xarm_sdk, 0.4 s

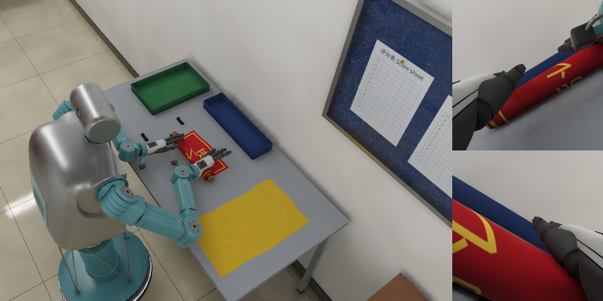R 597 -62 769, 53 21 -82, 85 -8 53, 28, tips 51 105 74, 27 144 97, 5 154 102. L 462 83 778, 54 -18 -82, -84 -12 -53, 30, tips 56 -104 74, 26 -143 97, 4 -154 102. Base. Camera -71 -1062 2324, 38 51 -77, 84 -55 5
right.set_servo_cartesian([597.3, -62.3, 768.5, 147.3, -12.7, 92.4])
right.set_gripper_position(251)
right.move_thumb(50.6, 105.3, 74.4)
right.move_index(26.9, 143.6, 96.7)
right.move_middle(4.6, 153.6, 101.9)
left.set_servo_cartesian([462.2, 83.1, 777.6, -147.4, -12.4, -89.7])
left.set_gripper_position(261)
left.move_thumb(55.7, -103.8, 74.2)
left.move_index(26.4, -143.1, 97.3)
left.move_middle(4.3, -153.6, 102.2)
base.move(0.0, 0.0, 0.0)

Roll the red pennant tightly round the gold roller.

right.set_servo_cartesian([597.3, -62.4, 768.5, 147.4, -12.7, 92.4])
right.set_gripper_position(247)
right.move_thumb(49.0, 105.8, 74.5)
right.move_index(26.8, 142.9, 97.1)
right.move_middle(4.7, 153.6, 102.0)
left.set_servo_cartesian([458.6, 81.9, 757.6, -144.5, -12.5, -90.3])
left.set_gripper_position(260)
left.move_thumb(55.7, -103.9, 74.1)
left.move_index(26.4, -143.0, 97.4)
left.move_middle(4.4, -153.0, 102.7)
base.move(-0.1, 0.0, 0.0)
